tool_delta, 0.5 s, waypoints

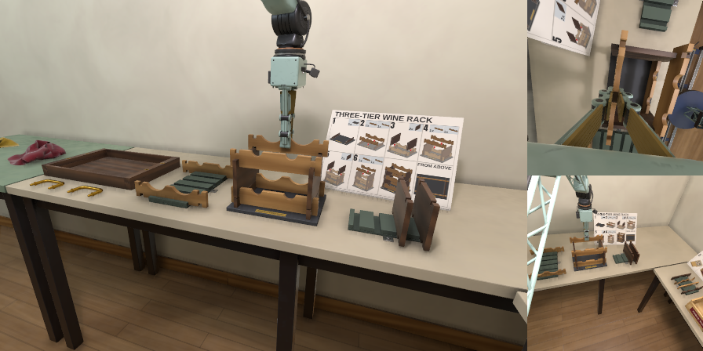R 75 186 869, 0 100 0, -33 0 -94, 11. Base. Camera 377, 0 33 94, 100 -1 0

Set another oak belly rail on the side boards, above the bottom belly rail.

R500500516500500500489 B500500500
